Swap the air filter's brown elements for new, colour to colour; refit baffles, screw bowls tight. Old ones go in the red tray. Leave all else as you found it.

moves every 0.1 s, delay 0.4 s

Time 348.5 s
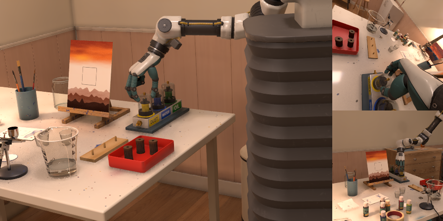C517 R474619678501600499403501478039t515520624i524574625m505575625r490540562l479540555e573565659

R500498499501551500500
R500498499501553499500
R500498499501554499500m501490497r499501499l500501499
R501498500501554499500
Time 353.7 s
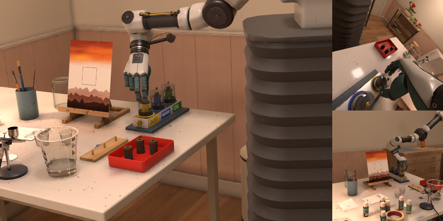C517 R474620678501600500482500402044t515517625i524576626m506576626r490540566l479539560e537551659

R501499499500547501500t504531491i498483496m499484494r500500497l501500497
R501498499500546501500t505531491i498482496m499483494r500500497
R501498498500544501500r500500497l501501497
R500498499501545500500r500500497
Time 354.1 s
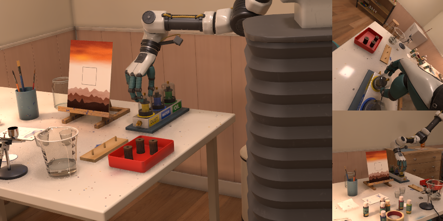C517 R474620678501600501432501427041t514518624i524574626m507574626r490540565l479539559e559559663

R500498499501545500500r500500497l500500498
R500498499501547500500r500501497l500500498
R500499499501549500500
R500499499501553500500r500501498l500501498
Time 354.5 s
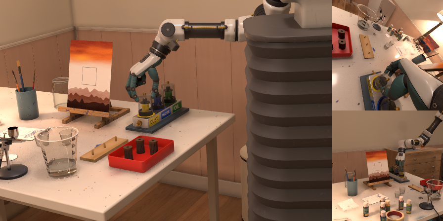C517 R474620678501600499400500493039t514520624i524574626m506574625r490540561l479540555e574567656

R500498499501554500500
R500498499501555500500
R500498499501555499500r499501499l500501499
R500498499501546499500
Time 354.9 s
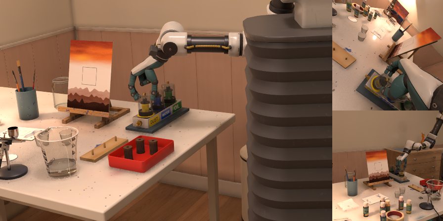C517 R474620678500600499414501551039t515520624i524574626m506573625r490541558l479540553e572572644

R500498499501535499500
R500498499501528499500t503531491m500484495r500502499
R500498499501525499500
R501498499501522500500
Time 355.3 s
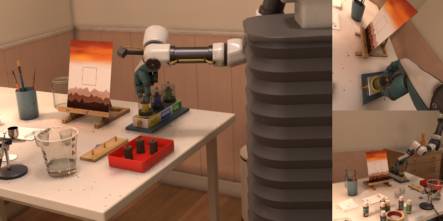C517 R474620678500600499485501599039t515520624i524574626m506573625r490542556l478541551e554572629

R501498499500520500500
R501498499500519500500
R501498499500519499500
R501498499500519499500
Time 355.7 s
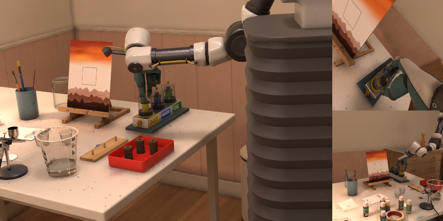C517 R474620678500600500525500597039t514520624i524574626m506573625r490543556l478542551e544568628

R501498499500519500500
R502498499500519500500t509531491
R502498498500519500500
R502498498500520500500
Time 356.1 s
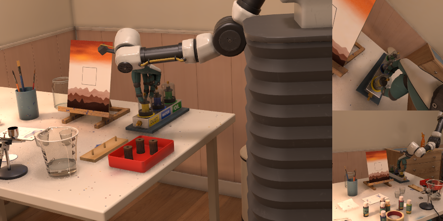C517 R474620678500600500548500588039t512520624i524573626m506574626r490543556l478542551e538565628

R501498498500519500500
R502498498500512499500t512531491m499482494
hold
R502497498500502500500t515531491
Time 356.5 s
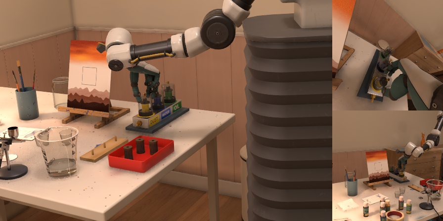C517 R474620678500600500570500571039t511520624i525573626m506574626r490543556l478542551e530560629

hold
Rt513525494i496487497m499486495
R501498499500500500500t504510499i498495499m500495499
R501498499500499500500t499499500i500501500m500501500
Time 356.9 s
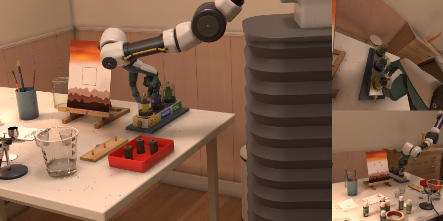C517 R474620678501600500581499558038t509520624i526572626m506574626r490543556l478542551e525555631

R501498499500495501500t499498500i500503500m500503500
R501498499500490500500t500496500i500505500m500505500
R501499499500476500500t503495500i499506500m500506500r500499502l500500502
R500498499500462500500t505497500i499503500m500502500r500498506l500499504
R501499499500455500500t505500500r500498504l501498506
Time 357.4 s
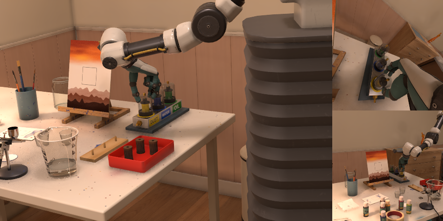C517 R474620678501600500581499559041t509518624i526573626m507574626r490543556l478542551e526556631

R501498499500453501500r500498506l500499504
R501498499500453501500t502501500r500499505
R501498500500454500500i499499499l500500502
R501498500500453500500r500500502
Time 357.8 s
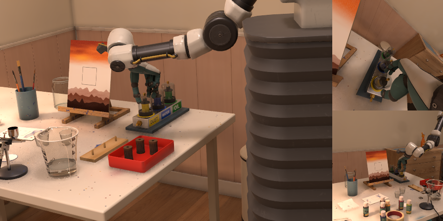C517 R474620678500600500556500583051t511514624i525579626m507580626r490542558l478541553e535563628

R501499499500453501500i499500500r500500501
R500499499500454501500r500500501
R500498499500456500500l501499501
R500498499500471500500
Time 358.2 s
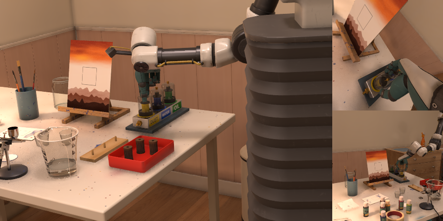C517 R474620678500600499491501600049t515515624i524579625m506579626r490540565l478540557e553572629

R500499499500488501500
hold
R500498499
Rt500505500i500495500m500494499
